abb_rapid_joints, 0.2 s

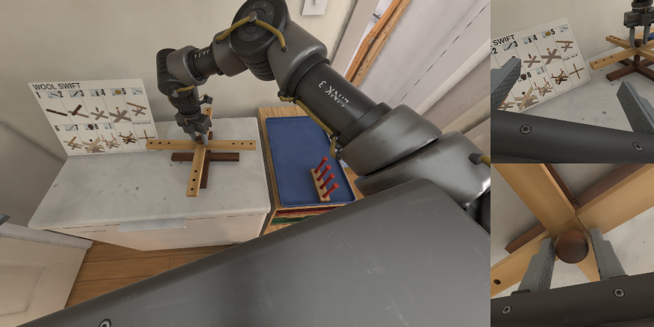R joints 102 -10 -126 64 -60 27 28, 589 4 981, 0 0 -100, -65 -76 0, 41. L joints -25 48 56 116 -58 29 -144, 410 480 1145, 77 -63 -8, -61 -68 -41, 110. Torso joints 802. Base. Head -19 57. Camera 117 -22 1485, 52 -18 -84, -32 -95 0
T_ROB_R: MoveAbsJ [102.4,-10.2,-125.8,64.2,-59.6,26.8,28.2], vmax, fine, tool0;
T_ROB_R: g_MoveTo 40.7;
T_ROB_L: MoveAbsJ [-24.9,48.2,56.2,115.8,-57.6,28.9,-144.4], vmax, fine, tool0;
T_ROB_L: g_MoveTo 110.0;
Set_torso [802.4];
Set_base [0.0,0.0,0.0];
Set_head [-18.8,56.9];

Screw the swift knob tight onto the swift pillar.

T_ROB_R: MoveAbsJ [102.7,-10.5,-126.7,64.4,-58.6,27.5,-1.2], vmax, fine, tool0;
T_ROB_L: MoveAbsJ [-24.9,48.2,56.1,115.7,-57.5,28.9,-144.5], vmax, fine, tool0;
